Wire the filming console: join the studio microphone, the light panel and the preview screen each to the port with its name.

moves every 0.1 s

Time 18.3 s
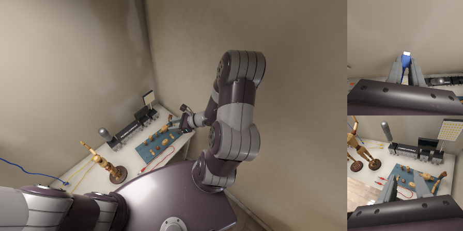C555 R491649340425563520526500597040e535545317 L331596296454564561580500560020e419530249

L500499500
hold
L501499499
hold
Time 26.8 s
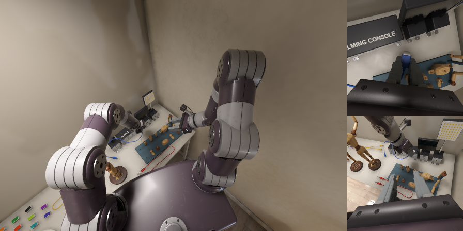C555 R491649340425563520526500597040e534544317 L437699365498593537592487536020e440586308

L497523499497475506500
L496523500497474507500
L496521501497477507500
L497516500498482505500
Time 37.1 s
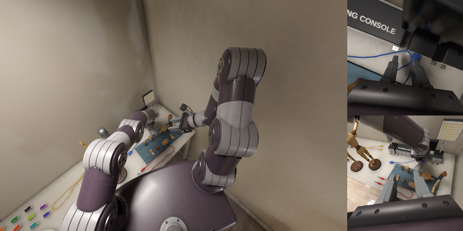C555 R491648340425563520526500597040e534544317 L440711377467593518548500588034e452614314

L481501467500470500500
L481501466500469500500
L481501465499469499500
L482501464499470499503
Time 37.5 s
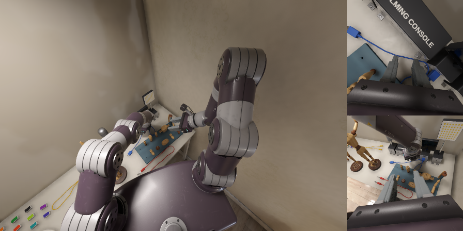C555 R491648340425563520526500597040e534544317 L433712363464593503505499600034e450611311

L482501465499470500500
L482501465499469500500
L482501465500469500500
L483501465500470500500
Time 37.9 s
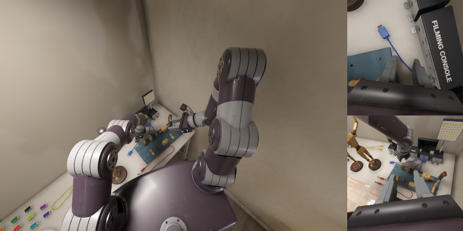C555 R491648340425563520526500597040e534544317 L426713348466593487461499592037e445608309

L484501466499470500500
L484501466499470499504
L484500468500471499500e482496493
L486500470499473500500e483498491
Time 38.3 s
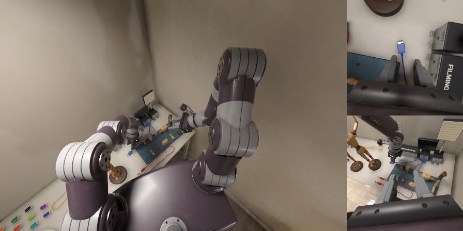C555 R491648340425563520526500597040e535544317 L419713335476593474426500567041e438606307

L489500476499479500500
L493500483500485500500
L496500491500492500500
hold
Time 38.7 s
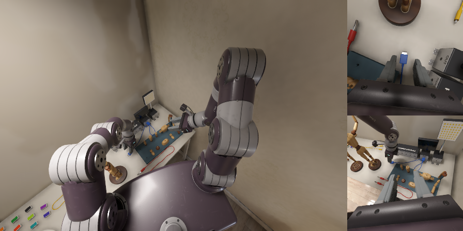C555 R491648340425563520526500597040e535544318 L417714329481593470415500552041e434605305

hold
hold
L501508499500499500494
L501517499500498500492
L501520499500498500500
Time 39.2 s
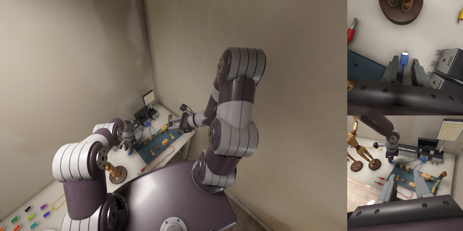C555 R491648340425563520526500597040e535544318 L417717329482593469414500551033e434608306

L500518499
L500513499501499500500
L500507499
L500504499
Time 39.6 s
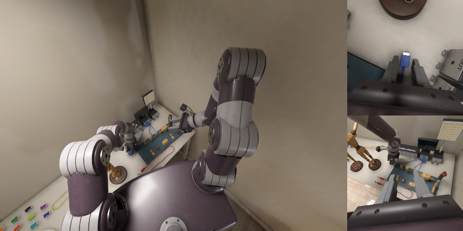C555 R491648340425563520526500597040e535544317 L417723329482593469413500549033e434614306

L500504499
L500504500
L500503500
hold
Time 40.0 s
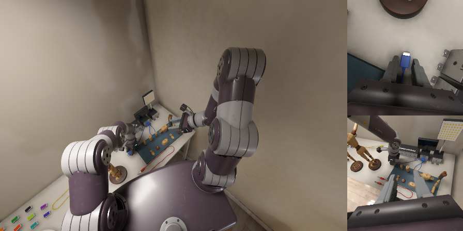C555 R491648340425563520526500597040e535544318 L417725329482593469413500549032e433615307

L500503499
hold
hold
L500502499500500500495
L500501499500500500467
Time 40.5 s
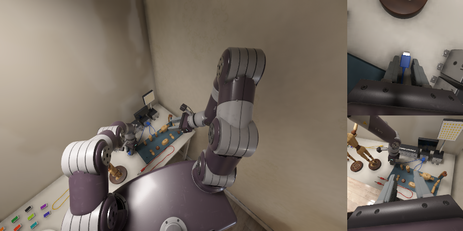C555 R491648340425563520526500597040e534544318 L417725329482593469413500549028e433615307

L500501499
hold
hold
L500499499
L500492499
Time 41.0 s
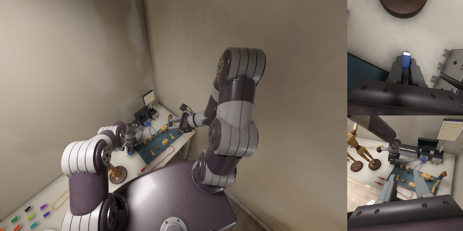C555 R491648340425563520526500597040e535544318 L417724329482593469413500549020e434615307

L499482499500501500500
L498474502500506500500
L497473505499513501500
L495479509498520502500
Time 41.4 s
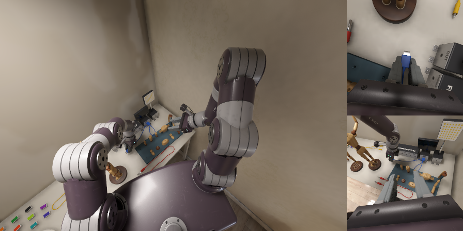C555 R491648340425563520526500597040e535544318 L416714331477593471420499560020e434607306

L493486513498526503500
L492490516498530503500
L492491516498530503500
L495491517499530503500
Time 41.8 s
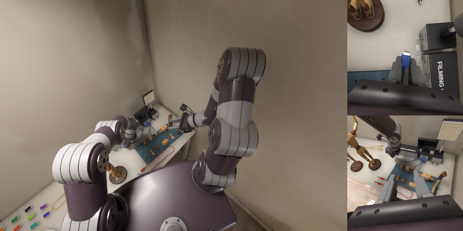C555 R491648340425563520526500597040e535544317 L413710337463591481453499588020e437604306

L499490518499530503500
L508487522499530503500
Re500500501 L519484528499529503500e517495497
L532483531500527504500
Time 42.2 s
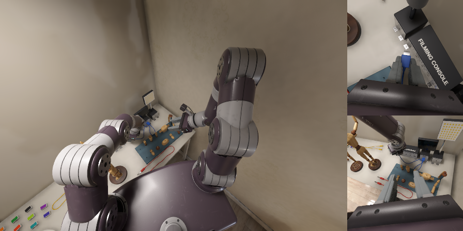C555 R491648340425563520526500597040e535544318 L418705349454589497495500600020e443601305

L539484533501525503500
L538492532500526501500
Re498500494 L532501529499527498500
L521512524498528495500
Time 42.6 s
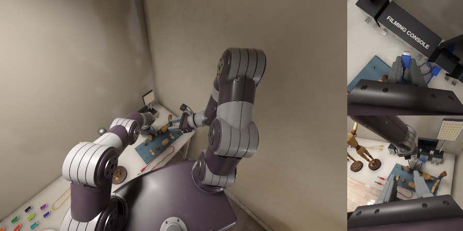C555 R491648340425563520526500597040e534544317 L433703362456589514533501594020e451601306

L511520518498529493500
L505526514498527493500
L503527511498523493500
L501524507498515495500
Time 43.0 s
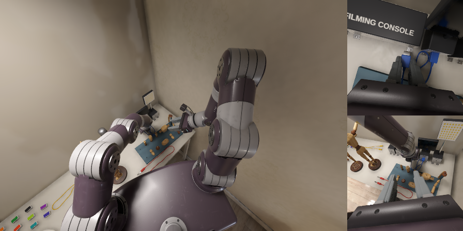C555 R491648340425563520526500597040e535544317 L436714368471593523565501576020e449606310

L498519503499507497500
L497511501
L496503501
L497500501501500500500
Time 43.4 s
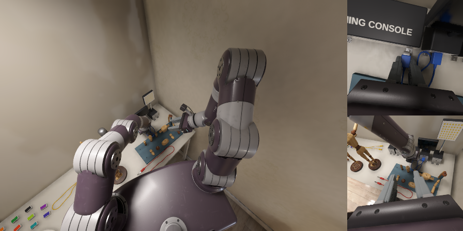C555 R491648340425563520526500597040e534544317 L435718369474593524568500574020e447610311

L498499500
hold
hold
L498499500
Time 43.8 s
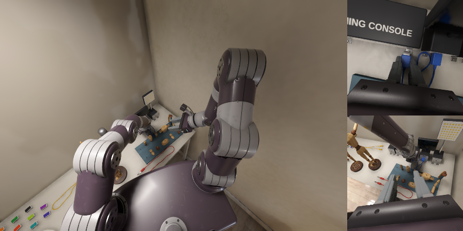C555 R491648340425563520526500597040e534544317 L434718369474593524568500574020e447610311

L496498501
L496498501
L497499501
L497499502
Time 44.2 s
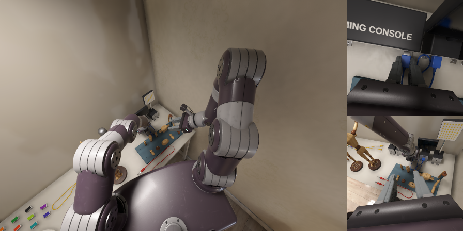C555 R491648340425563520526500597040e534544317 L433718370474593524568500574020e446610312

L496499502
L496499503
L495498503
L496498502
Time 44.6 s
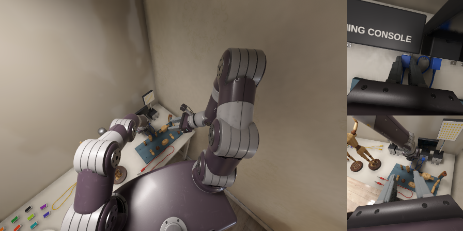C555 R491648340425563520526500597040e534544317 L432718371474594524568500573020e445611313

L496498502501499501500
hold
hold
L492498506
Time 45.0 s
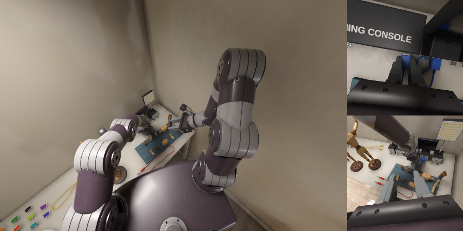C555 R491648340425563520526500597040e534544317 L432718371474594523567500574020e445611313

L488498510
L489498509
hold
L491498507
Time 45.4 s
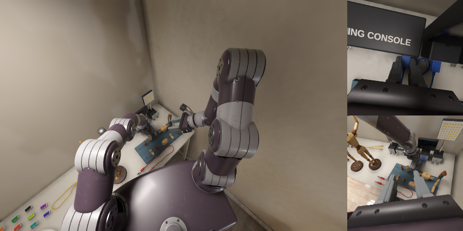C555 R491648340425563520526500597040e533544318 L430718373475594523568500574020e443612315

hold
L492498506
L496498503
L500498499
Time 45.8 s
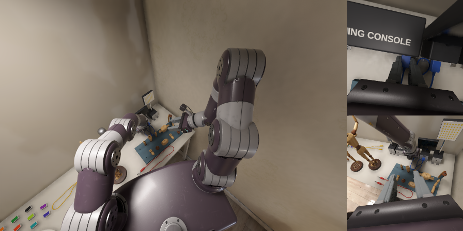C555 R491648340425563520526500597040e533544317 L431718372474594523568500574020e444611314

L501498498
hold
L500498498
hold
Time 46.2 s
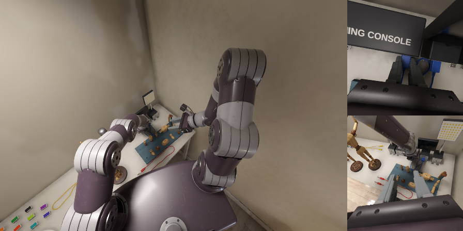C555 R491648340425563520526500597040e535544317 L432718372473593524567500574020e446611312

hold
L499498498
L499498499500500500511
hold
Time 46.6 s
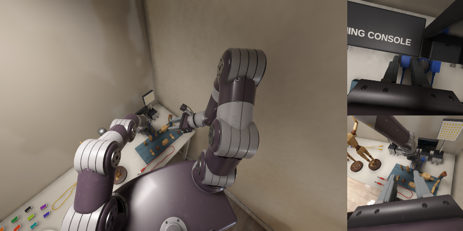C555 R491648340425563520526500597040e534544317 L431718372473593524567500574031e445611313

hold
hold
L499498499
L501490497
L503480495500501500500
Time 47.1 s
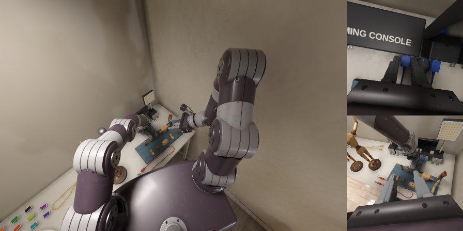C555 R491648340425563520526500597040e535544317 L432716372473593524567500574031e446610312

L505469490500503500500
L506459486499506499500
L508449481498509499500
L507443477498511499500
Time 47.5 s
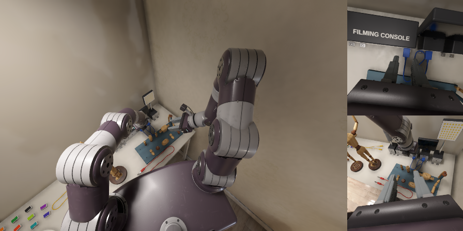C555 R491648340425563520526501597040e534544317 L434700367476594526573500568031e446592308

L502439476500513500500
L495438476502514501500
L485439479504515502500
L475442481507517504500
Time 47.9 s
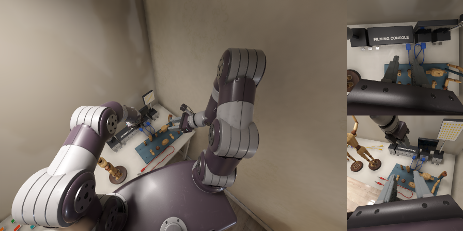C555 R491648340425563520526501597040e534544317 L433674358481592534585499552031e443567294

L466446483509517505500
L460450484511516505500
L455454482511514505500
L452458478510511505500
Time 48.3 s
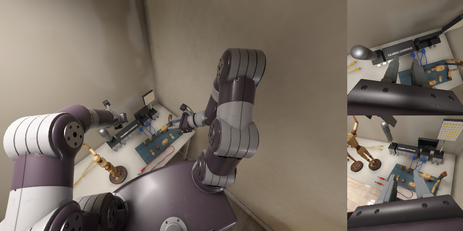C555 R491648340425563520526500597040e535544318 L417653351485584552595498530031e435552276

L449465474508507504500
Re500500499 L447470471506504503500e480472483
L446475468504501502500
L445478466504500502500
